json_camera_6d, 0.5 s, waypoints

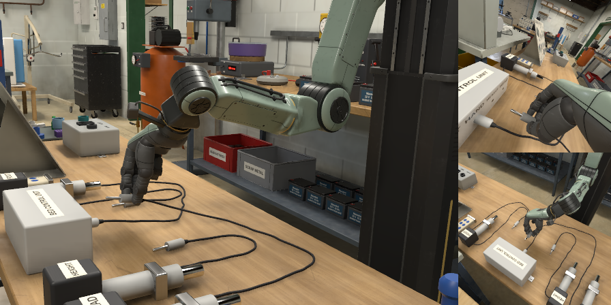R -189 83 1035, -24 96 11, -45 -21 87, 9, tips 18 41 149, 31 70 151, 8 68 149, -13 52 67. Base. Camera 397, 3 -97 -23
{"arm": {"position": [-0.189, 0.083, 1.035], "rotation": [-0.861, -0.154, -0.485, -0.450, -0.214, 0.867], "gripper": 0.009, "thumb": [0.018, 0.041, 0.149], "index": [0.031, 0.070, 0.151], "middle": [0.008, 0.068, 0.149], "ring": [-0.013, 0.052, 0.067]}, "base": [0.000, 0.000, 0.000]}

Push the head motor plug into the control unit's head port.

{"arm": {"position": [-0.255, 0.090, 1.077], "rotation": [-0.908, 0.008, -0.418, -0.410, -0.217, 0.886], "gripper": 0.000, "thumb": [0.023, 0.069, 0.139], "index": [0.028, 0.055, 0.145], "middle": [0.007, 0.056, 0.143], "ring": [-0.013, 0.052, 0.067]}, "base": [0.000, 0.000, 0.000]}
